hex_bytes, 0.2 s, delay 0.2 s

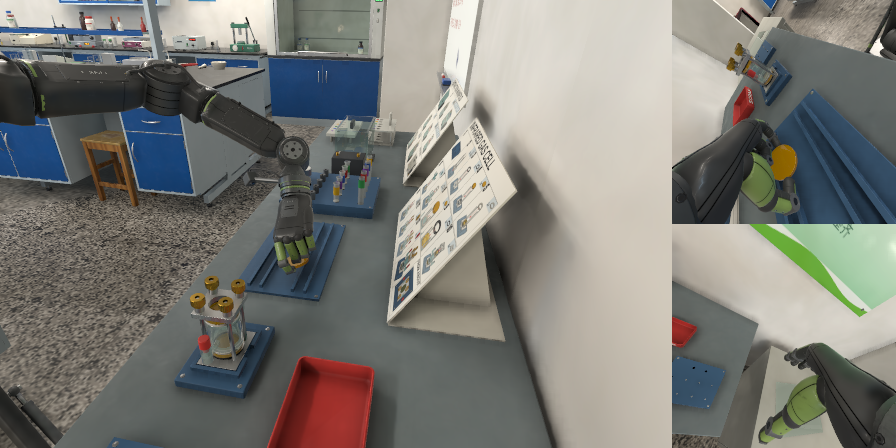R -297 43 42, 0 100 0, 90 0 -44, 96, tips 15 -12 123, 21 106 124, 4 106 125, -13 107 122, -28 104 102. L -70 449 650, 24 97 -5, 19 0 98, 29, tips 16 -16 108, 16 -77 109, 6 -44 65, -10 -41 58, -22 -41 52. Base. Camera 467, 1 48 88, 100 -1 0

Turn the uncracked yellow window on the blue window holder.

8008008008008008000008008008008008008008008008008008008008008008007F07FF7EA800800800D9C800800800800800800800800800800800800800800800800800800
